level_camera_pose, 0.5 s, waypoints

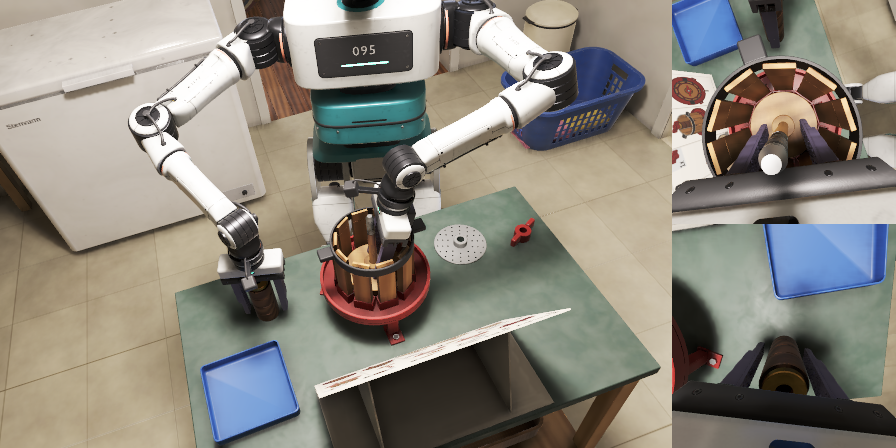R -264 1007 684, 0 100 0, -100 0 -4, 72. L -11 907 710, -24 97 -3, -13 0 99, 58. Base. Camera 1035, -8 74 67, 99 11 0
R434752421500600500400500496072 L497727427476597497487500599058 B500500500

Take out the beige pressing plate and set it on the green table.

L497725427476597497487500599029
